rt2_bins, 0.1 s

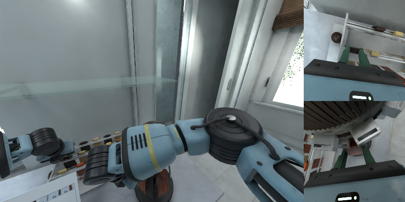R 495 19 194, 43 -41 -80, -69 -72 0, 45. L 622 393 161, 46 20 -87, 41 -91 0, 27. Base. Camera 213 -7 596, 94 -7 -34, -7 -100 0

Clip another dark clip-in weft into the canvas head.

0 128 128 128 128 128 128 115 128 128 128 128 128 128 221 128 128 128
